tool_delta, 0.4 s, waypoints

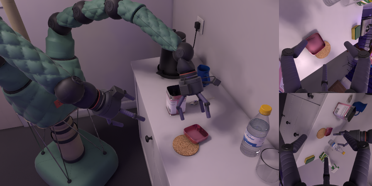R -53 512 529, 63 71 30, 5 -43 90, 102. L 184 583 575, 20 82 -54, 43 -57 -70, 102. Camera 687, -4 62 78, 100 6 0

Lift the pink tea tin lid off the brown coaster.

R520485526500500500500 L504480530
